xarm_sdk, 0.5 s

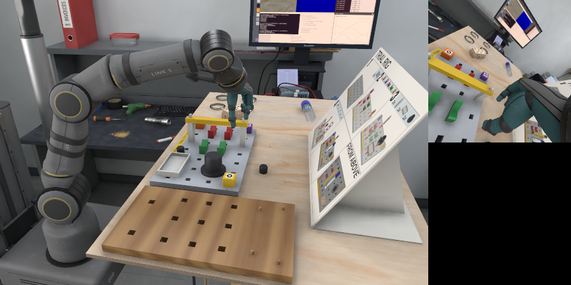R 460 184 116, 3 3 -100, 40 92 4, 30, tips 13 8 104, 13 63 105, 5 37 63. Base. Camera 576 -591 438, -21 87 -44, 97 23 -1
arm.set_servo_cartesian([460.1, 183.8, 115.7, 177.8, 0.7, 156.6])
arm.set_gripper_position(313)
arm.move_thumb(13.1, 7.8, 104.5)
arm.move_index(13.0, 63.3, 105.4)
arm.move_middle(4.8, 36.8, 62.9)
base.move(0.0, 0.0, 0.0)

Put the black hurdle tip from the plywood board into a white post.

arm.set_servo_cartesian([523.4, 138.2, 62.7, 176.3, 0.2, 134.4])
arm.set_gripper_position(212)
arm.move_thumb(12.7, 18.3, 104.1)
arm.move_index(13.1, 57.3, 104.7)
arm.move_middle(4.8, 36.8, 61.9)
